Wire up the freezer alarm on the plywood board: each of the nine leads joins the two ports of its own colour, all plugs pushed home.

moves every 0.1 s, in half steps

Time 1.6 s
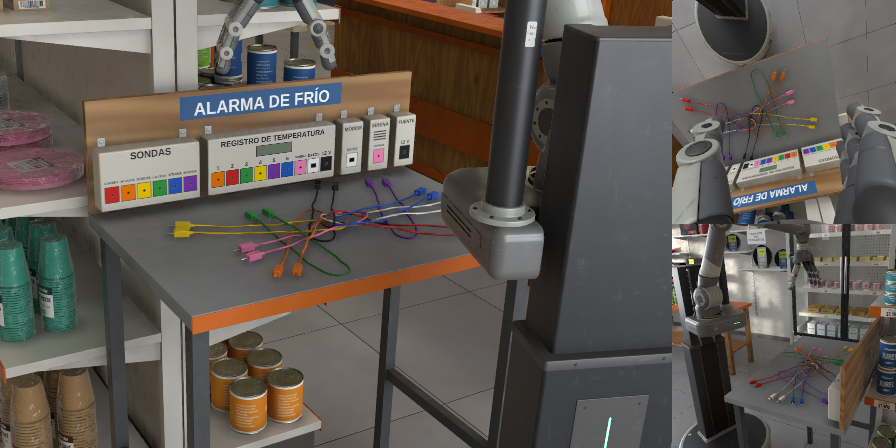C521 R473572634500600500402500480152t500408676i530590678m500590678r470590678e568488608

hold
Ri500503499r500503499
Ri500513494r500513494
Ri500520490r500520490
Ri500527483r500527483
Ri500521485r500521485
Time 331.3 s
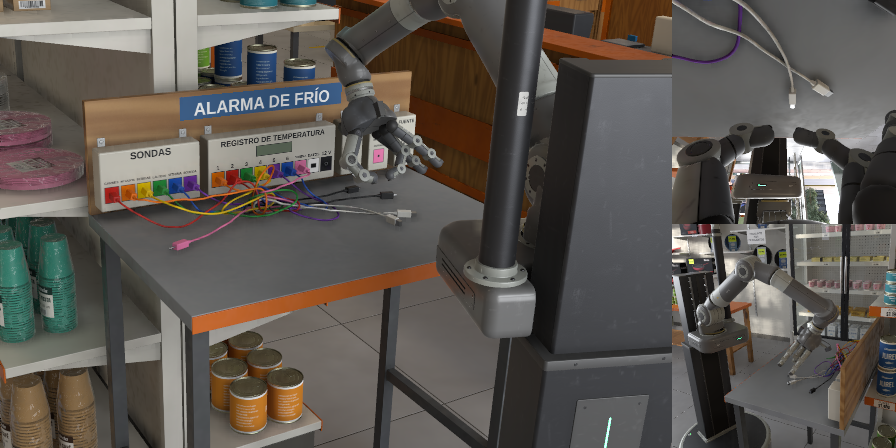C521 R525645698528586458586497551022t500476658i530625657m500521660r470625657e556543654

hold
hold
hold
R505502501498486501500
R510504506500472500500
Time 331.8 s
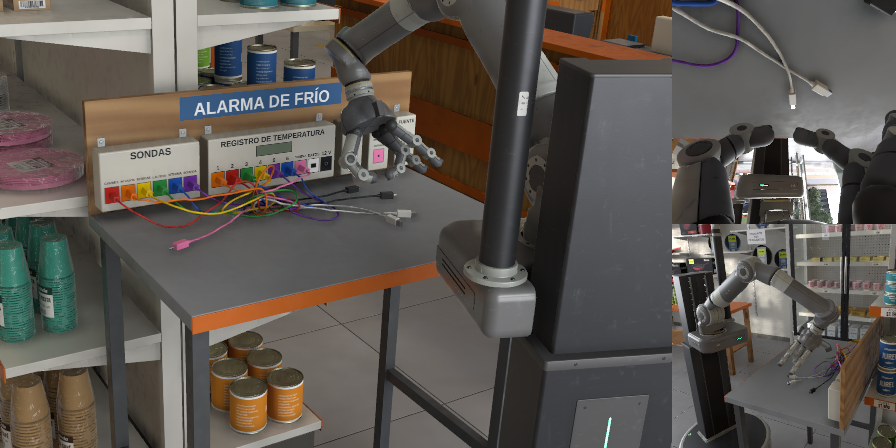C521 R526645699529586459585497553022t500476658i530625657m500521660r470625657e556543654

R517504509500456500500
R523504512500442500500
R527506514500434500500
R527506514500432500500
R526506512502432499500
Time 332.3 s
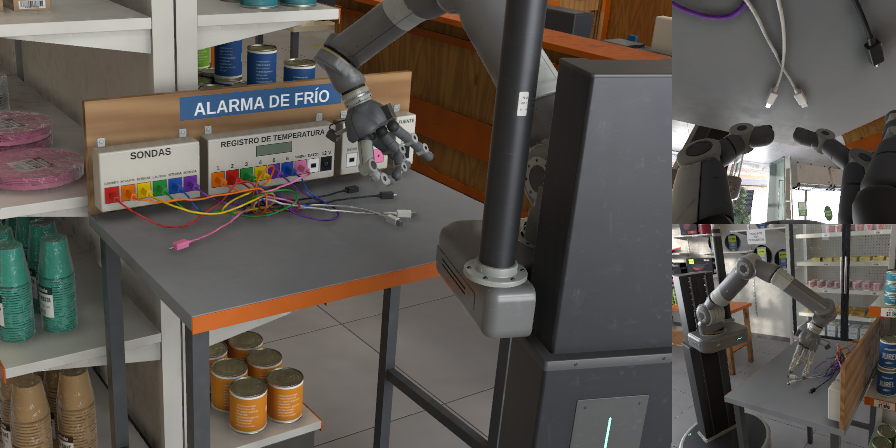C521 R532647703546587480544497590022t500476658i530625657m500521660r470625657e555539650

R526506512502434499500e517466474
R524508513500434500500e523468477
R524514513500440500500
R517530509503456501500
R509544504503474501500
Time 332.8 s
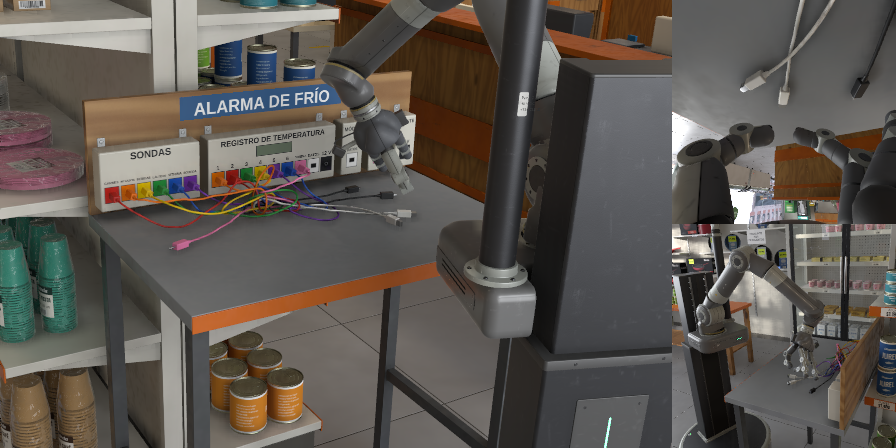C521 R539652707549587509488496599022t500476658i530625657m500521660r470625657e559532644

R505552501500488500500
R503550501
R500540500
R500530500
R498522501
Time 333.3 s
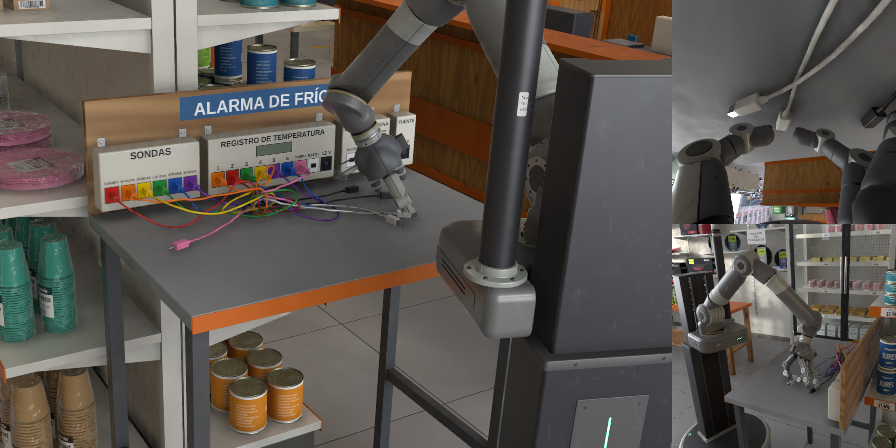C521 R539664707549586512483496598022t500476658i530626655m500521660r470625657e557537648

R495520499
R488512500
R484504500
R486504499i500498502
R491506501
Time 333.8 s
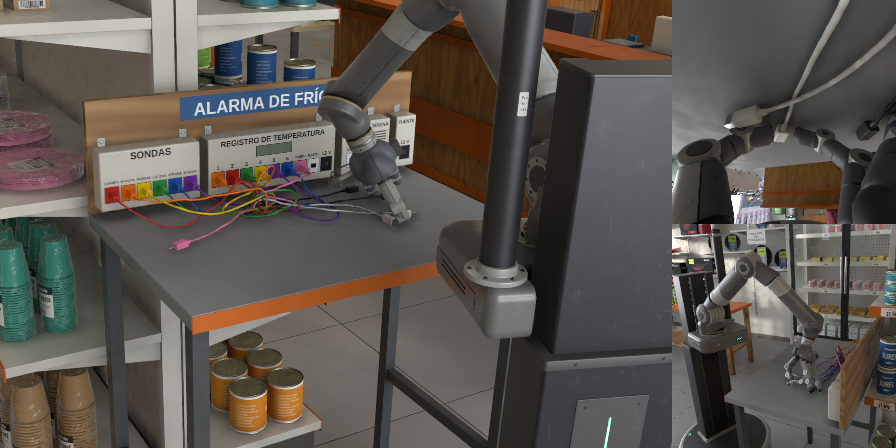C521 R537666707548587512483496598022t500476658i530627655m500521660r470625657e555539649

R494506501i500497503
hold
Ri500496504
Ri500497503
Ri500496503
Ri500496503
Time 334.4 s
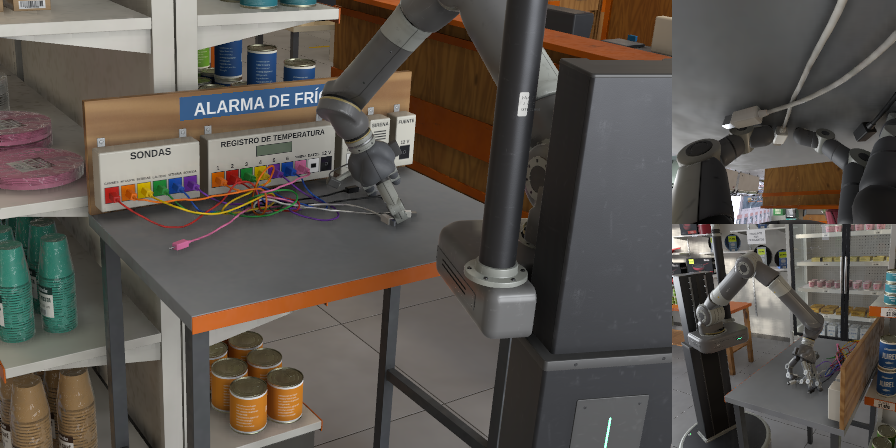C521 R536666708548587513483495598022t500476658i530626656m500521660r470625657e555539649

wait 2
Rt500500501i500495504
hold
Rt500505500i500498502m500495500
Ri500499502
Rm500495500
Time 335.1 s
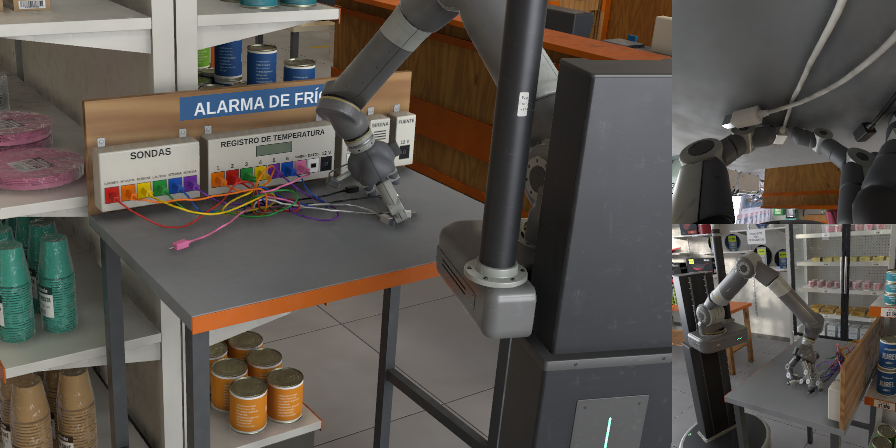C521 R536666708548587513483495598016t500479658i530626655m500518660r470625657e555539649

Rt500503500i500498502m500495500
Rt500503500m500495500
Rt500502498i500497503m500494497r500499501
Rt500511493i500493506m500481488r500495505
Rt500519488m500471478r500493506
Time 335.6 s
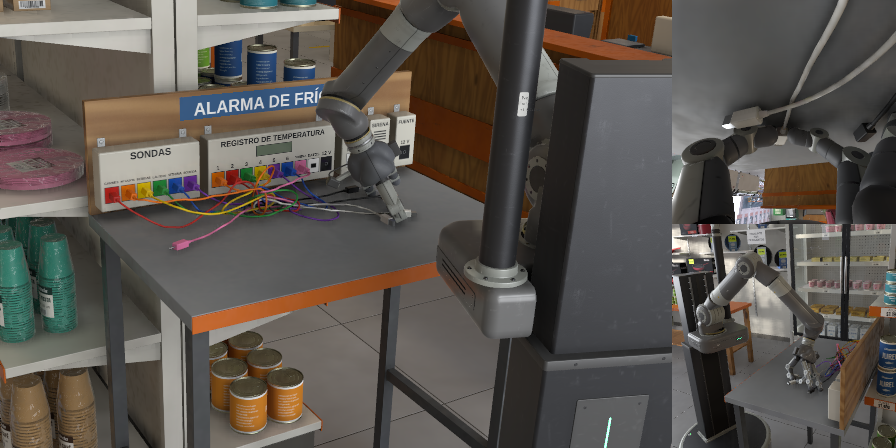C521 R536667708548587513483495598010t500481657i530626655m500514659r470624658e555539649

Rt500521486i500493506m500469477r500493506
Rt500523486i500493506m500468477r500492506
Rr500492506
Rr500492506
Rm500467476r500492505
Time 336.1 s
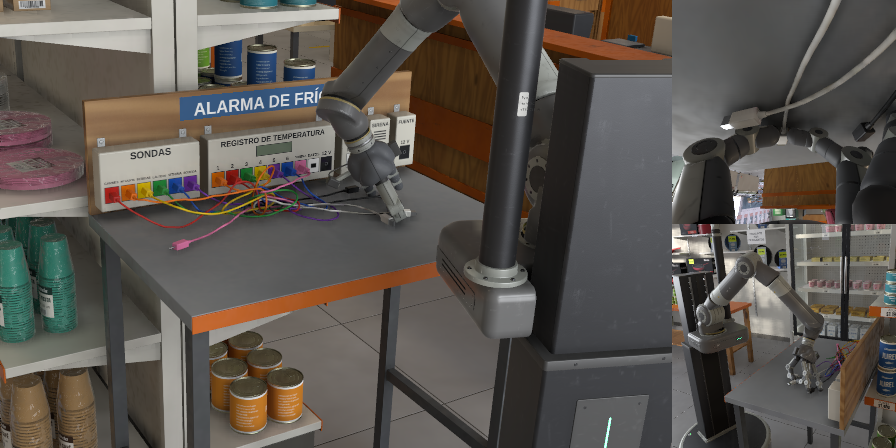C521 R536667708548587513483494598008t500482657i530625656m500514659r470611668e555539649

Ri500501500r500515488
Rr500516488
Rr500515488
Ri500498502
Ri500497503
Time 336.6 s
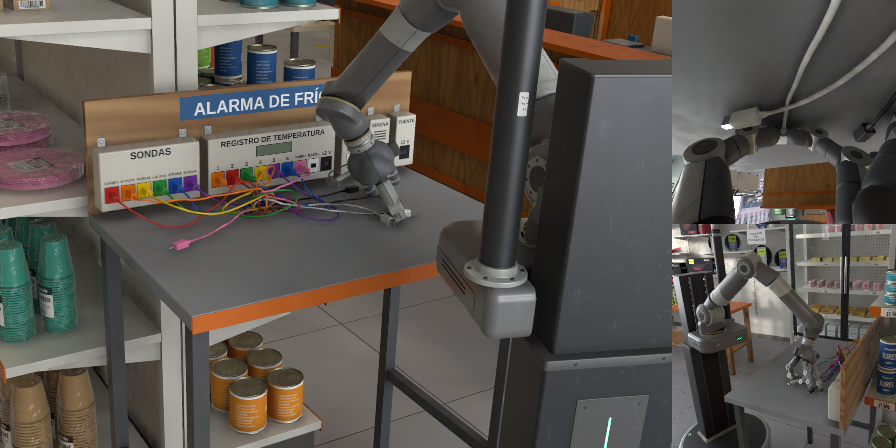C521 R536667708548587513483495598008t500482657i530627655m500514659r470625657e555539649

Ri500495505
Ri500494506
hold
hold
hold
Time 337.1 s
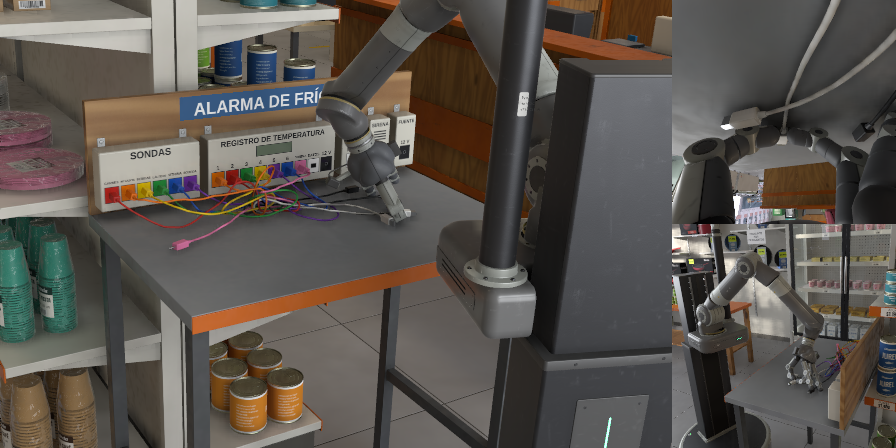C521 R536666708548587513483494598008t500482657i530626656m500514659r470626656e555539649

R502498499
R503490501496496498500
R504474507497486499500
R502460515500474500500i500506494
R497450523504456502500i500507493
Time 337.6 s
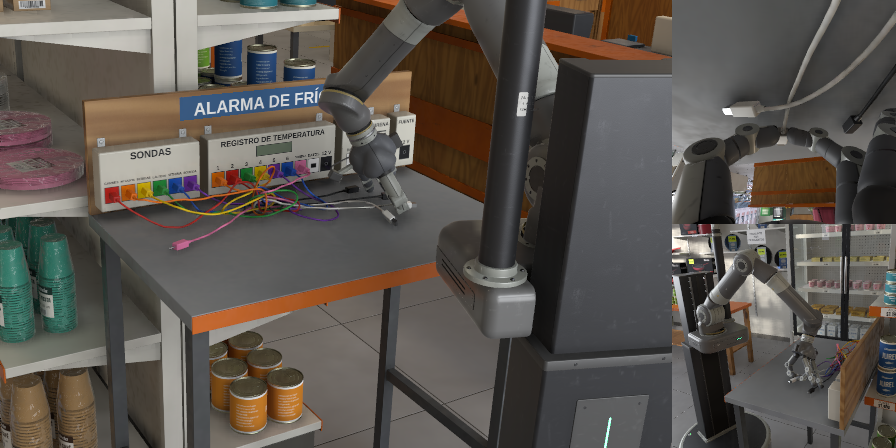C521 R536661710546587518472495596008t500482657i530622660m500514659r470626656e557535646

R491448528505440504500i500504496
R482454529507428508500i500502498
R474464527506420510500e556452462
R465472523506416510500e559462470
R458478520504416511500
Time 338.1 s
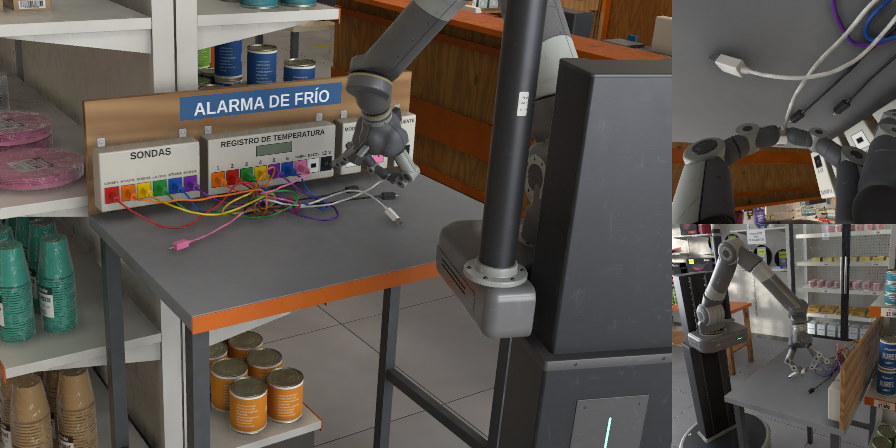C521 R529650718516587547417486554008t500482657i530623658m500514659r470626655e570522636

R455488515502422511500
R453494511500428512500
R458500511497434511500
R464506510496442509500
R466510509496448509500
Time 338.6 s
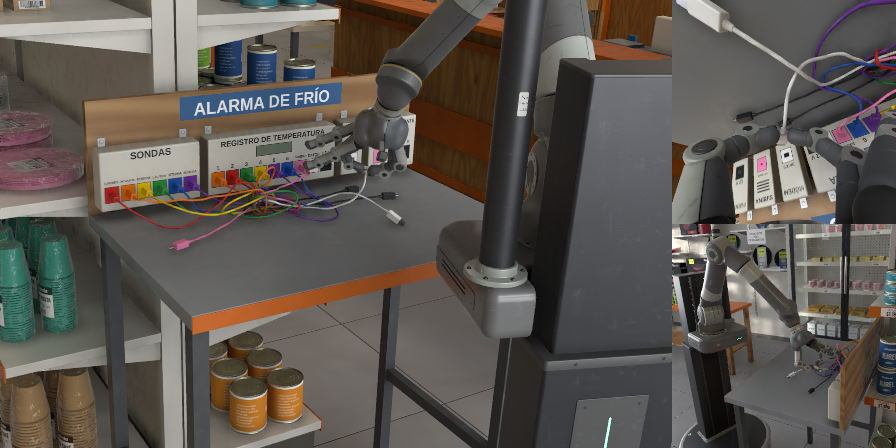C521 R516649721477587543403479491008t500482658i530623658m500514659r470626655e585522640

R465510507496450509500
R466514506496450509500
R467516508496452509500
R470516508495458508500
R478512506497466507500
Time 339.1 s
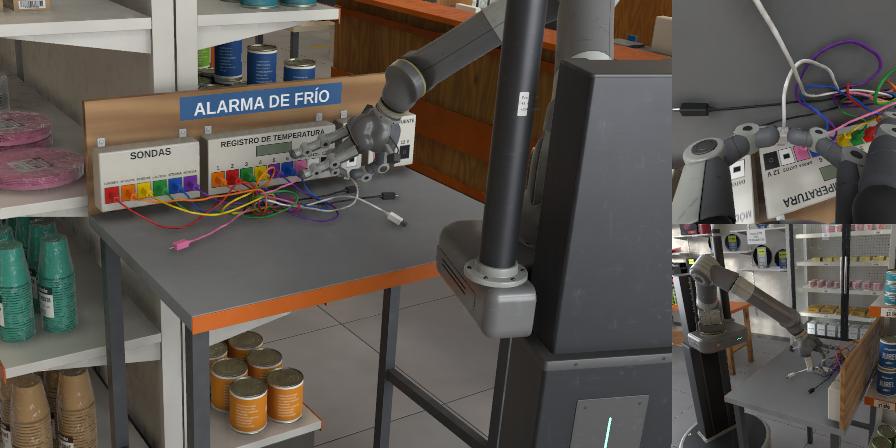C521 R507652722456586524418472450008t500482658i530623658m500514659r470626655e607541658

R486508504499478505500
hold
R497500499498498501500
R499500498
hold
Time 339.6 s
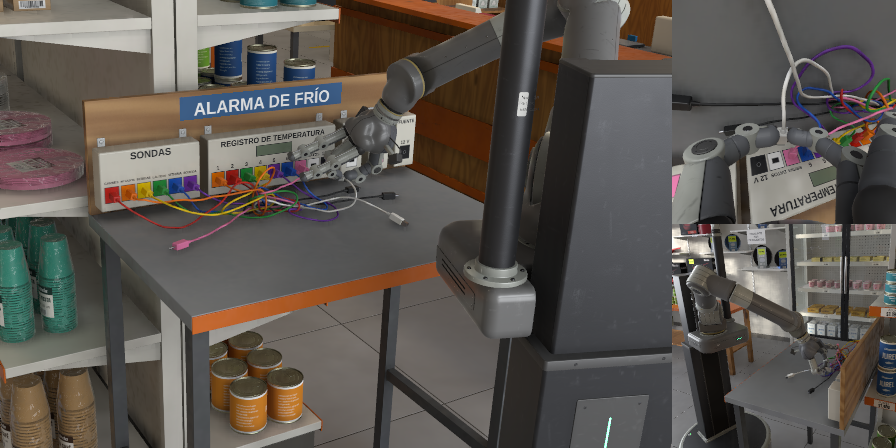C521 R504653722452585519424470442008t500482658i530623658m500514659r470626655e612548663

hold
hold
R499500503
R490502518508500498500
R478504534516502495500e459494506
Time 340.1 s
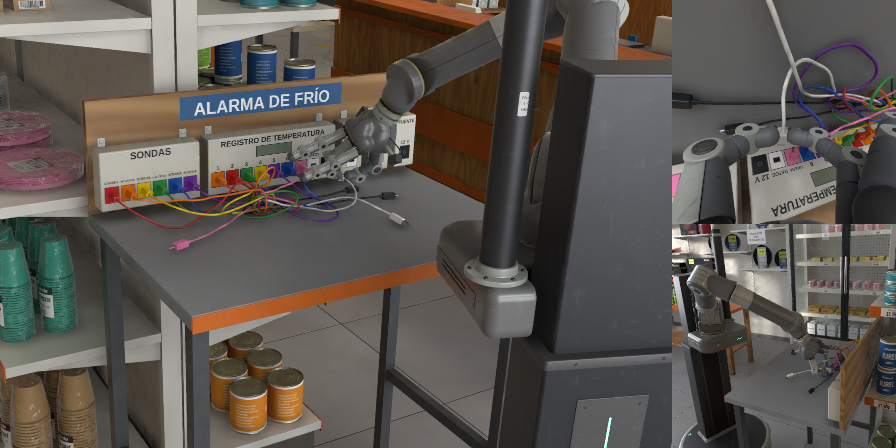C521 R504654724452585521424472441008t500482658i530623658m500514659r470626655e610548663

R468504544518502494500e446492507
R468506552521500492500e432486503
R472504547522500489500
R478500534520502486500
R484496524515502486500
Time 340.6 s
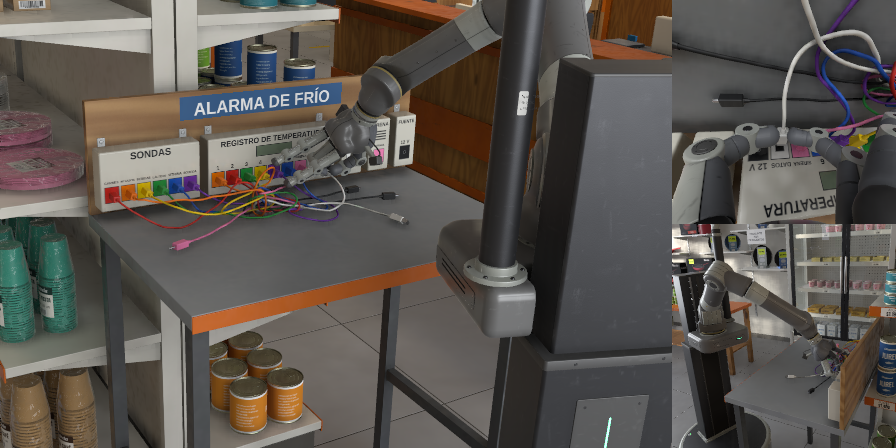C521 R496655736460584536422489438008t500482658i530624658m500514659r470626655e593545663

R487496517508500490500
R492500514
R495500515500502500500
R494500513499502503500
R492500514499500505500
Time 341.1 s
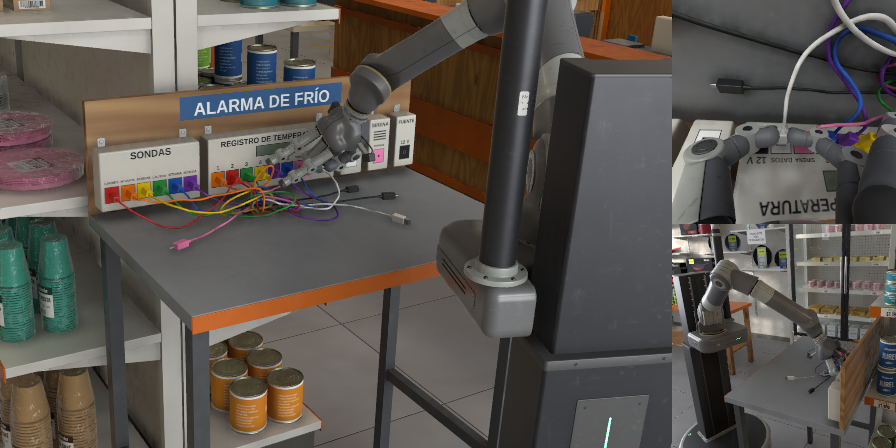C521 R494655740463584538422493438008t500482657i530625657m500514659r470626655e588546664

R493500516
R491500517499500503500
R490500515499502503500
hold
hold
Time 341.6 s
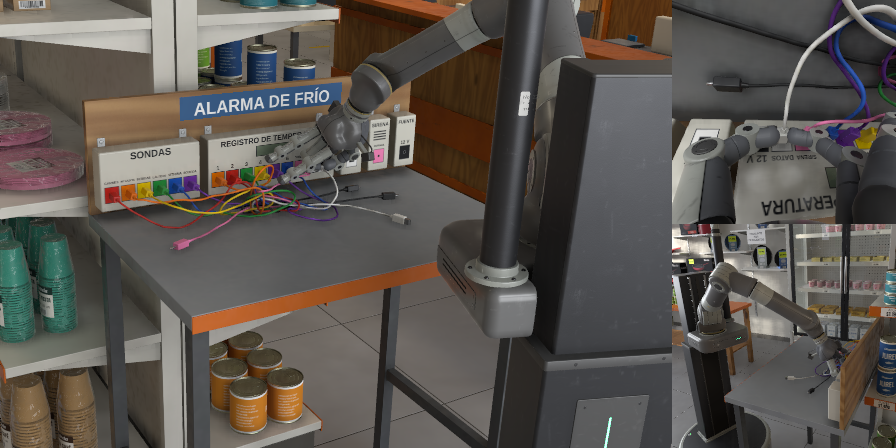C521 R493654741460584537422491438008t500483657i530625657m500514659r470626655e590548665

hold
hold
hold
hold
hold
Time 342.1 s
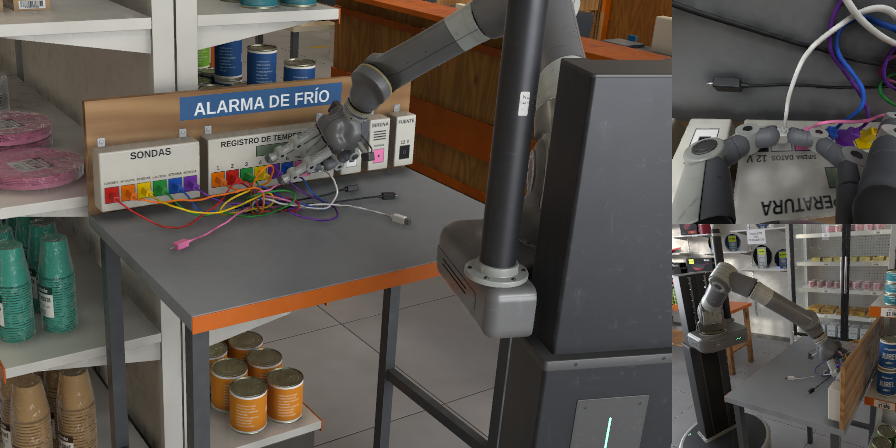C521 R493654741460584537422491438008t500483657i530625657m500514659r470626655e590548665

R494502510t500495500i500501499m500494496r500498501
R496502509m500508501
R497502507t500494501m500509501
R501502502i500501498m500509502
R502504492498504497500t500499500m500507502r500501500
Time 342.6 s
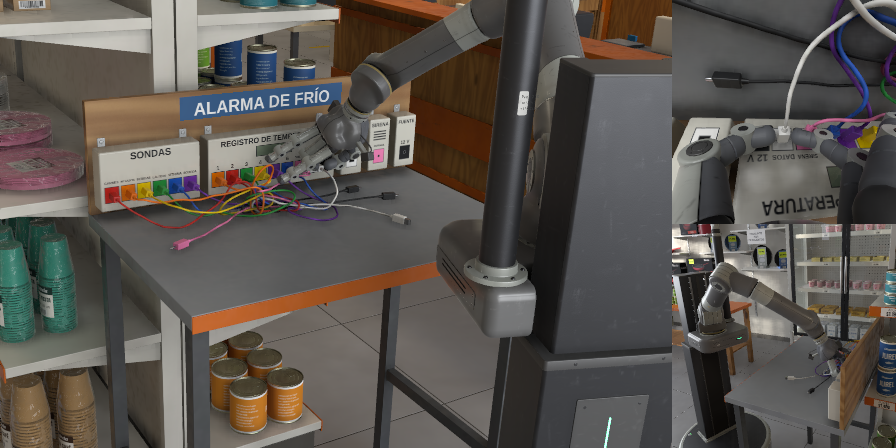C521 R493654742460584538422490438019t500477658i530624657m500519659r470624657e590547665

R502502485499508491500t500501500i500502497
R501500483499508491500i500502497m500504502
R502500485499508491500i500504495m500502502
R503502489i500504494
R500500496i500505493m500500501
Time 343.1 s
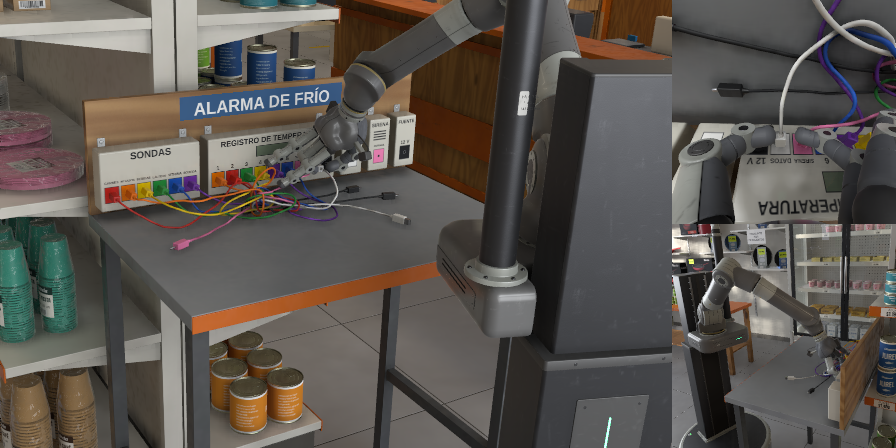C521 R494654738468586539418495443022t500478658i530621660m500523661r470625657e585543662

Ri500506492m500499501
Ri500507491m500498500
Rt500503500i500506493m500495499
Rt500504500i500503497m500493499
Rt500504500m500494499
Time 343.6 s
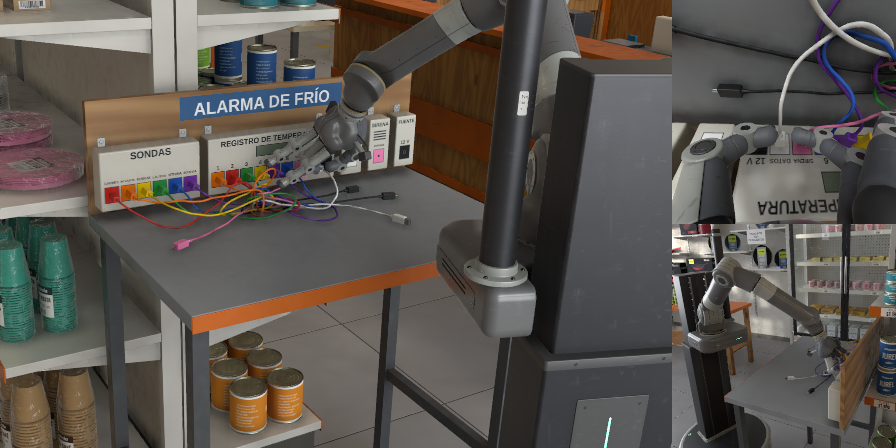C521 R494654738468586539418495443014t500481658i530622660m500518661r470625657e584543662

Rt500503500m500494499
Rt500503500i500503497
Rt500500499i500503497m500497499
Rt500505497i500500499m500490495r500497503
Rt500509494i500496503m500484491r500493506
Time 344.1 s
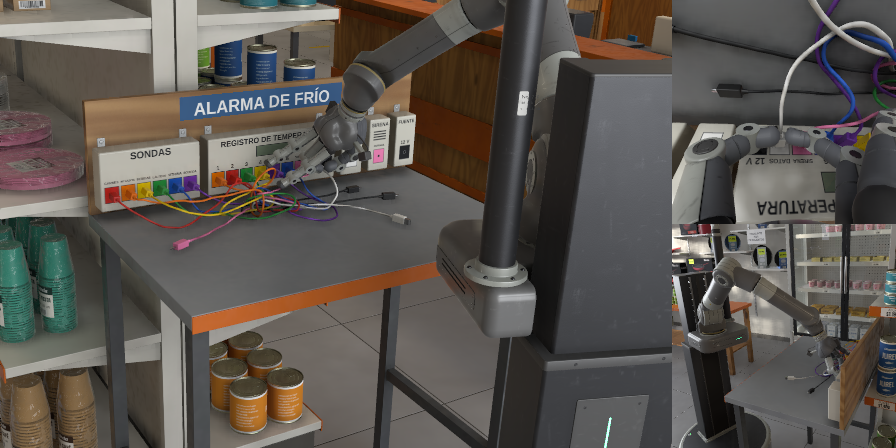C521 R494654738468586539418495443001t500484657i530620661m500508657r470623658e584543662

Rt500509495i500493505r500491508
Rt500499502i500504497m500508505r500503497
R498500501i500509493m500510505
R497500507t500499502i500510491m500511505
R494502510i500509491m500504501
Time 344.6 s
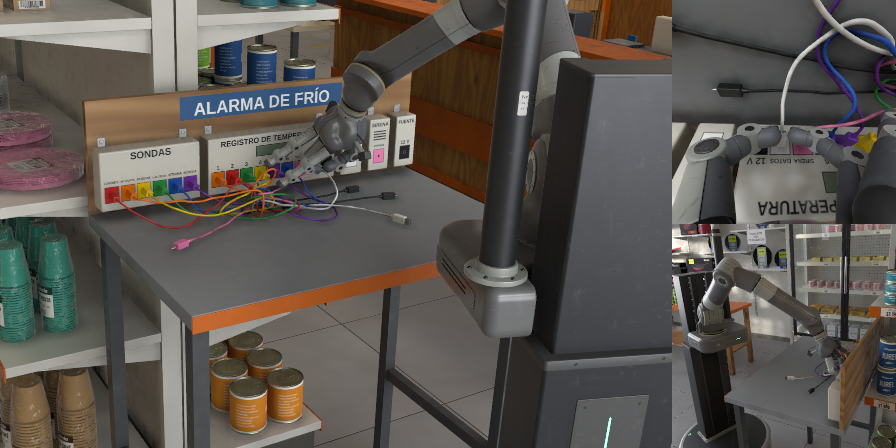C521 R494654738468587539418495443008t500485657i530623659m500516661r470624657e584543662

R491498512i500508491m500499500
R487498517
R483496519i500504496
R483496522t500498503i500501500
Ri500499502
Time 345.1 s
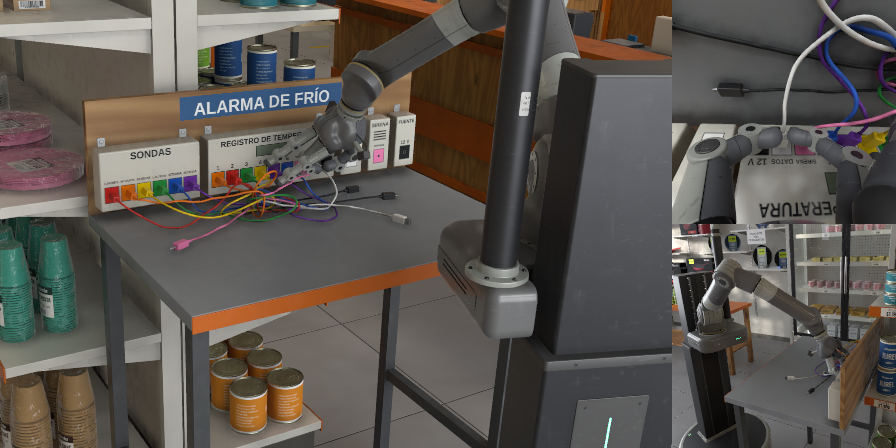C521 R494655739469587539417495444005t500486656i530627654m500514660r470625657e584545663

Rt500497504i500498503
Rt500497505i500498502
Rt500496505m500499499
Ri500501498r500501499
R481494523502498499500
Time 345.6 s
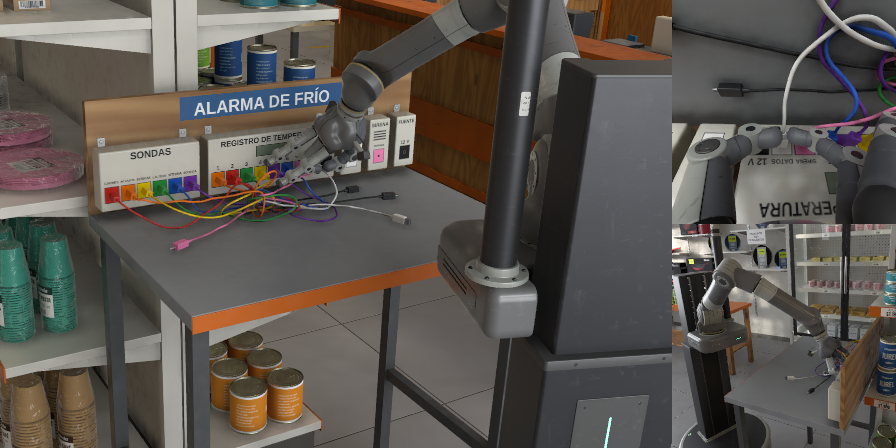C521 R494655739469587539417495444005t500486656i530622659m500514660r470625656e583544663

Ri500504496
Ri500505495m500499500
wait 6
R480496526
R477496528
hold
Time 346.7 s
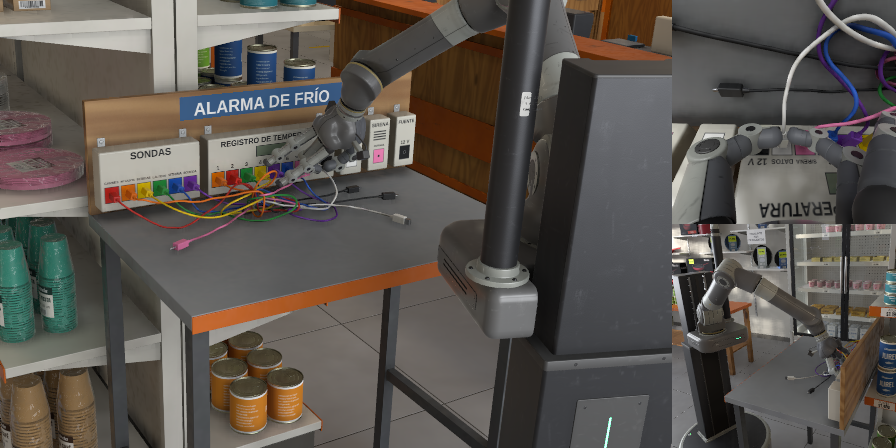C521 R494655739469587539417495445005t500486656i530622659m500514660r470626656e583545663

hold
hold
R474494531
R474494534
hold
R474494534
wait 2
R471494538
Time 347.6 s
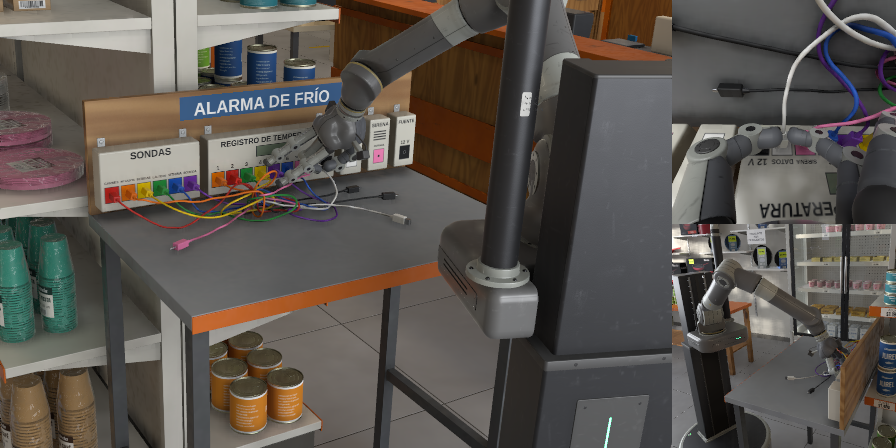C521 R494655739469587538417495445005t500486655i530622659m500514660r470626656e583545663

R469494542
hold
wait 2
R470494539t500488504i500502498m500508500r500499501
Rt500486504m500510500
R472492535t500485505i500503497m500511501
